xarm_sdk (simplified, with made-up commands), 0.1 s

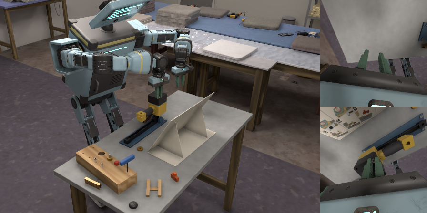R 462 50 200, 0 1 -100, -14 -99 -1, 9. L 360 339 146, 1 0 -100, -16 -99 0, 29. Base. Camera 1638 -1112 1042, -62 62 -48, 70 71 2
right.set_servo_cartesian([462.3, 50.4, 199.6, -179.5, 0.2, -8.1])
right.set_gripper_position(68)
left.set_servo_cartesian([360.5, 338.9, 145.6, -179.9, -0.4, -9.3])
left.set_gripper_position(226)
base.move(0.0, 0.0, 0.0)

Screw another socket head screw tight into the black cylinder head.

right.set_servo_cartesian([464.6, 47.7, 200.6, -179.5, 0.2, -35.6])
right.set_gripper_position(0)
left.set_servo_cartesian([360.8, 338.3, 145.8, -179.8, -0.3, -9.3])
base.move(0.1, 0.0, 0.0)
